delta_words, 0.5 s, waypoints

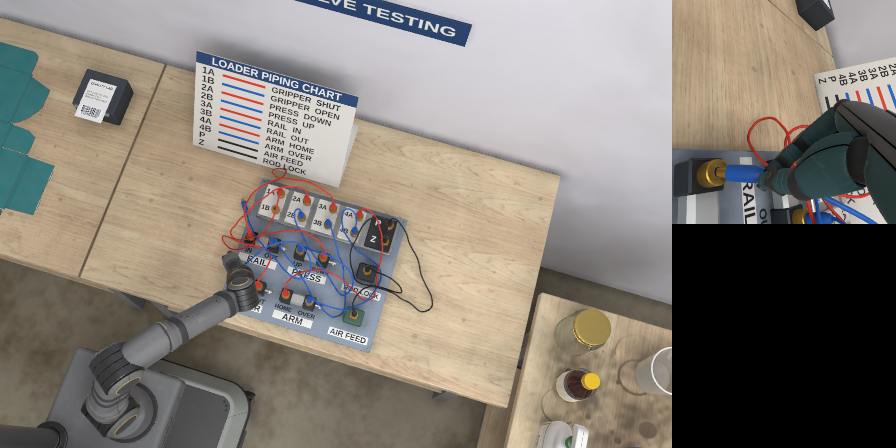R -212 1859 444, 15 99 8, -47 0 88, 0, tips 15 33 106, 13 46 106, 5 37 57. Base. Camera 1957, 2 96 29, 100 -2 0

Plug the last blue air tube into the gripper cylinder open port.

R left 7 down 1 near 8 tipnear 1 tipleft 2t499509497i502489497m500500499 B500500500
